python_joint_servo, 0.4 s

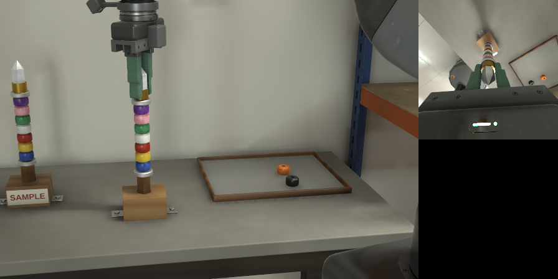R joints -25 50 62 0 68 158, 643 198 239, 0 0 -100, 72 -69 0, 26. Torso joints 527. Camera -311 465 465, 88 -37 -31, -38 -92 0
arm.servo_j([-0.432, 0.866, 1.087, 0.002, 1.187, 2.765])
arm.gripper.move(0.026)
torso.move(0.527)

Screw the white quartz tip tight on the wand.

arm.servo_j([-0.432, 0.867, 1.087, 0.002, 1.188, 2.937])
arm.gripper.move(0.038)
